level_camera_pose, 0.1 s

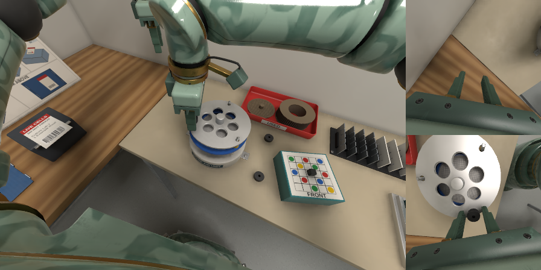R -24 280 239, -1 100 -1, -11 -1 -99, 37. L -146 241 524, 0 100 0, 6 0 -100, 37. Base. Head 17 56. Camera 408, 0 83 56, 100 0 0
R494570310499600499489499401037 L464560381500600500506500400037 B500500500 E500500

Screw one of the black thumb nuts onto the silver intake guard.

R494570310499600500540500409037 L464560381500600501506501400037
